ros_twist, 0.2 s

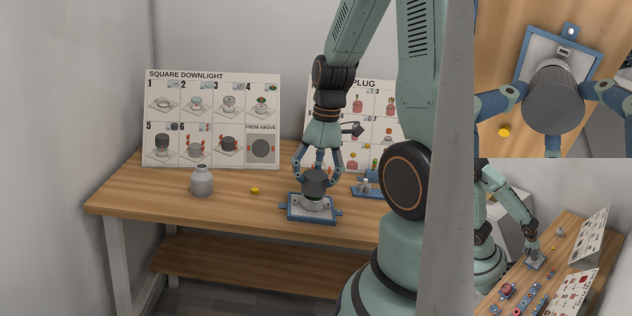R 215 -175 99, 0 0 -100, -33 94 0, 55, tips 0 -35 146, 31 18 146, -32 18 146. Base. Camera -69 547 497, 53 -73 -43, -79 -61 5

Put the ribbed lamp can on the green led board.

twist: {linear: {x: -0.002, y: -0.003, z: -0.036}, angular: {x: 0.00, y: 0.00, z: 0.00}}
gripper: {position: 0.041}
thumb: {thumb_x: 0.000, thumb_y: 0.000, thumb_z: 0.000}
index: {index_x: 0.000, index_y: 0.000, index_z: 0.000}
middle: {middle_x: 0.000, middle_y: 0.000, middle_z: 0.000}
cmd_vel: {linear: {x: 0.000, y: 0.000}, angular: {z: 0.00}}
